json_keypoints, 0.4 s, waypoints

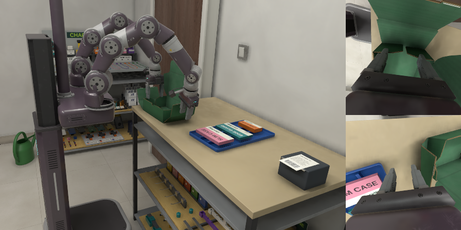R 446 -269 92, 9 34 -94, -9 94 34, 40. L 451 101 83, 1 1 -100, 100 6 1, 77. Base. Camera -222 -1365 544, 45 83 -34, 88 -47 4
{"right": {"points": [436.1, -310.1, 204.5, 449.2, -297.2, 82.2, 443.6, -240.6, 102.5]}, "left": {"points": [450.1, 100.4, 202.9, 499.7, 103.9, 83.4, 403.0, 98.3, 82.4]}, "base": [0.0, 0.0, 0.000]}

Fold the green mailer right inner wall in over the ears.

{"right": {"points": [434.1, -246.0, 210.8, 448.5, -240.7, 85.8, 441.4, -169.0, 111.4]}, "left": {"points": [452.5, 101.1, 193.8, 501.5, 104.2, 73.9, 404.0, 98.7, 73.7]}, "base": [0.0, -0.5, 0.000]}
